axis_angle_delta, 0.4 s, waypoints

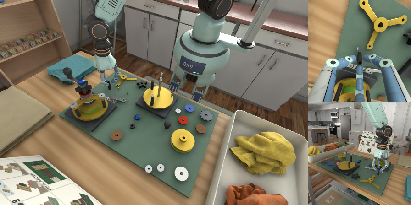R 429 -296 64, 0 0 -100, 14 99 0, 21, tips 0 -18 147, 17 9 147, -16 10 147. Base. Camera 821 136 553, -60 -27 -75, -49 87 8

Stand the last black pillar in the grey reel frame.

position: 0.0 0.0 -0.5; rotation: 0.85 0.41 -0.34 0.1; gripper: 0.0; thumb: 0.0 0.7 0.0; index: -0.7 -0.3 0.0; middle: 0.7 -0.4 0.0
base: 0.0 0.0 0.0
